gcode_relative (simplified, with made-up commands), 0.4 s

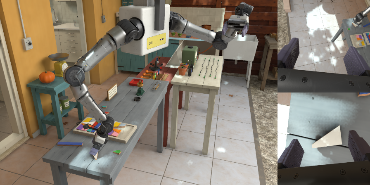R 17 -519 923, -38 -32 -87, -65 76 0, 94. L 517 104 1542, 1 -82 -57, -100 0 -1, 94. Base. Camera 946 -1261 1801, -57 71 -42, 78 62 -1

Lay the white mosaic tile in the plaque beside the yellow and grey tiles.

T1 G91 G1 X0.7 Y1.0 Z-29.4 A0.0 B0.0 C0.0 S54.0
